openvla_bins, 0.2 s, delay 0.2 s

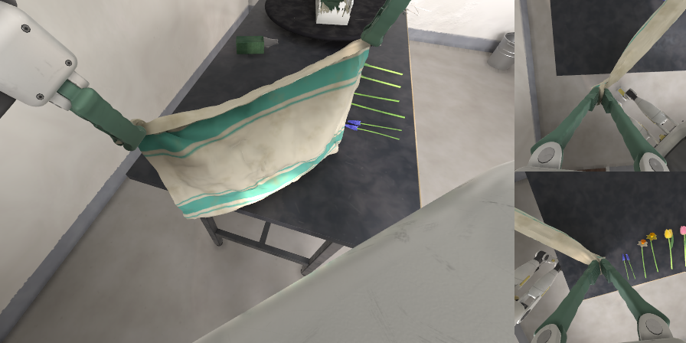R 193 -227 369, -19 41 89, 43 -78 45, 2. L -166 -48 287, 14 29 95, 87 42 -26, 2. Camera 505, 0 -54 -84

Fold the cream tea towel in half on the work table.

117 113 155 130 131 125 0 118 113 154 137 130 128 0
